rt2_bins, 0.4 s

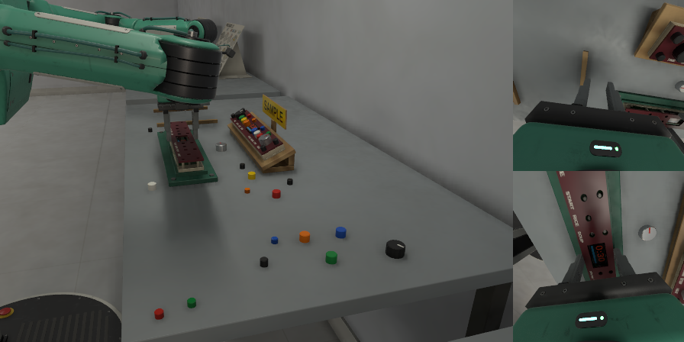R 481 38 856, 0 0 -100, 100 0 0, 57. L 588 300 887, 0 -1 -100, 0 -100 1, 31. Base. Camera 374 -1029 1179, 26 89 -37, 96 -28 0

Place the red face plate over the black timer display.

0 128 128 121 128 128 128 151 128 128 128 128 128 128 183 128 128 128
